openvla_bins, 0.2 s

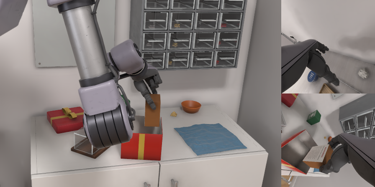R 39 21 1230, 45 83 32, 2 -37 93, 64, tips 15 4 125, 24 83 126, 5 83 125, -12 42 56, -28 39 51. L -737 15 1258, -1 89 45, 93 18 -33, 96, tips 15 12 123, 26 -105 124, 5 -106 125, -16 -106 122, -40 -102 103. Base. Camera 666, 5 -93 -37

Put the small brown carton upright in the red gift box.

128 144 135 128 127 130 130 128 128 128 128 128 128 128 128 128 128 128 128 128 128 128 128 128 128 128 128 128 255 128 128 128 128 128 128 128 128 128 128 128 128 128 128 128 128 128 128
